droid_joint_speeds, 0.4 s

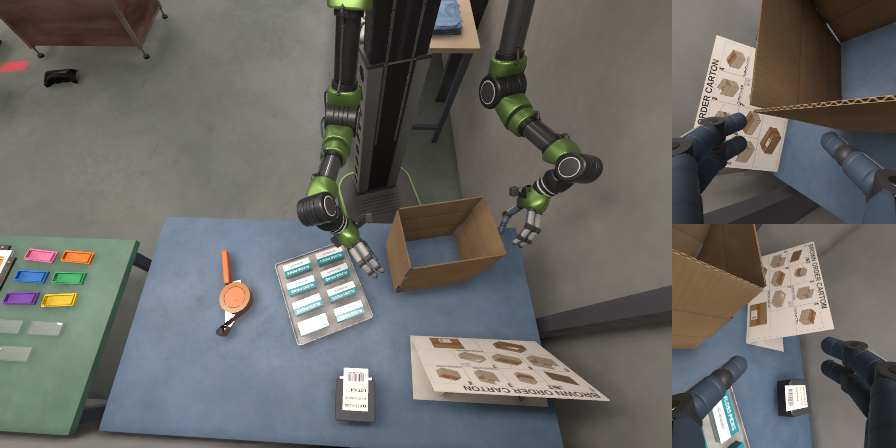R joints 24 15 91 32 -107 -30, 637 -300 1107, 72 50 -48, 63 -18 76, 67, tips 0 -43 145, 12 42 146, -12 42 146. L joints 2 15 89 23 -105 -23, 639 109 1081, 55 -56 -62, -71 8 -70, 68, tips 0 43 145, 12 -42 147, -12 -42 146. Torso joints 831. Base. Camera 861 -442 1910, -41 7 -91, 23 97 -3

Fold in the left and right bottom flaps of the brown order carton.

[0.03, 0.04, -0.09, 0.01, 0.02, -0.04, 0.46, 0.000, 0.000, 0.000, 0.000, 0.000, 0.000, 0.000, 0.000, 0.000, -0.04, 0.03, -0.04, -0.02, 0.02, 0.03, 0.46, 0.000, 0.000, 0.000, 0.000, 0.000, 0.000, 0.000, 0.000, 0.000, 0.000, 0.007, -0.011, 0.012]
